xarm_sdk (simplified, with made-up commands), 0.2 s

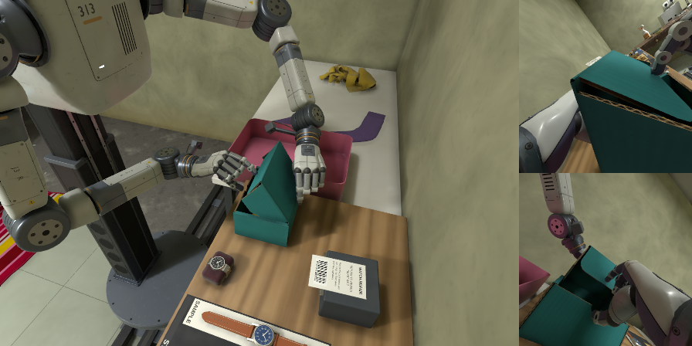R 406 20 917, 87 -1 -50, 50 0 87, 43, tips 15 7 124, 15 85 125, 7 44 74, -10 40 66, -22 39 59. L 554 14 901, 12 -49 -87, -21 84 -50, 6, tips 14 -31 125, 16 -61 125, 6 -43 75, -10 -40 66, -21 -39 60. Base. Camera 613 -511 1443, -23 71 -66, 95 31 1
right.set_servo_cartesian([405.8, 20.2, 916.7, 119.8, 0.0, 89.4])
right.set_gripper_position(377)
right.move_thumb(15.4, 6.9, 124.1)
right.move_index(15.2, 85.4, 125.0)
right.move_middle(6.5, 43.5, 73.7)
right.move_ring(-9.9, 40.4, 65.7)
right.move_little(-21.6, 39.3, 59.4)
left.set_servo_cartesian([553.5, 13.6, 900.9, -150.0, -0.1, -166.2])
left.set_gripper_position(57)
left.move_thumb(14.5, -30.7, 124.5)
left.move_index(15.6, -60.8, 125.4)
left.move_middle(6.1, -43.5, 74.6)
left.move_ring(-9.7, -40.4, 66.4)
left.move_little(-21.5, -39.2, 60.1)
base.move(0.0, 0.0, 0.0)

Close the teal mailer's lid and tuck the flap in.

right.set_servo_cartesian([405.9, 19.7, 916.5, 120.2, -0.1, 89.4])
right.set_gripper_position(382)
right.move_thumb(15.3, 6.9, 124.1)
right.move_index(15.2, 86.9, 125.5)
right.move_middle(6.6, 43.7, 73.1)
right.move_ring(-9.9, 40.4, 65.6)
right.move_little(-20.9, 39.3, 58.8)
left.set_servo_cartesian([539.0, 9.9, 924.9, -149.9, -0.1, -165.7])
left.set_gripper_position(65)
left.move_thumb(17.1, -30.1, 124.6)
left.move_index(15.0, -61.4, 125.7)
left.move_middle(6.1, -43.4, 74.6)
left.move_ring(-9.8, -40.4, 66.5)
left.move_little(-21.3, -39.3, 60.2)
base.move(0.0, -0.2, 0.0)
